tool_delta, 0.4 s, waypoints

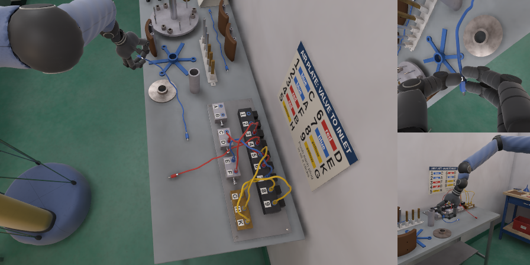R -271 860 841, 25 92 30, -59 39 -70, 2, tips 0 -15 159, 15 6 161, -15 14 160. Base. Camera 1041, -1 88 47, 100 1 0

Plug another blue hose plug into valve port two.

R597490523502507492498t500507496i500492496m500493497 B500500500
